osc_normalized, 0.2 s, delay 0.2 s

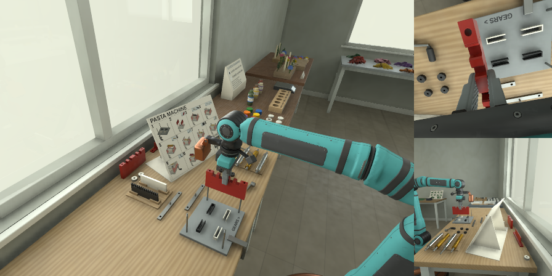R 547 -71 154, 0 0 -100, 0 100 0, 16. Base. Camera 358 576 740, 34 -78 -53, -90 -43 6

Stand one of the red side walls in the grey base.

[0.000, 0.000, -0.004, 0.000, 0.000, 0.000, 1.00, 0.000, 0.000, 0.000]
